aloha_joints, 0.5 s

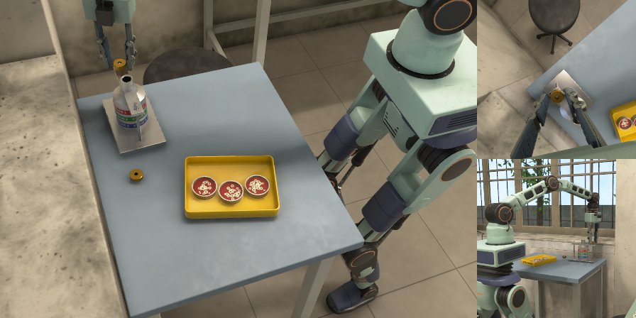R joints 15 61 -13 48 12 72 88, 659 -240 150, 0 -1 -100, -92 40 -1, 39. Torso joints 404. Base. Camera 733 699 929, -24 -58 -78, -95 32 5
[0.270, 1.059, -0.229, 0.844, 0.205, 1.251, 1.535, 0.28, 0.404, 0.000, 0.000, 0.000]

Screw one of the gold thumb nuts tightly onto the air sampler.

[0.357, 1.050, -0.010, 0.843, 0.001, 1.245, 0.560, 0.28, 0.404, 0.000, 0.000, 0.000]
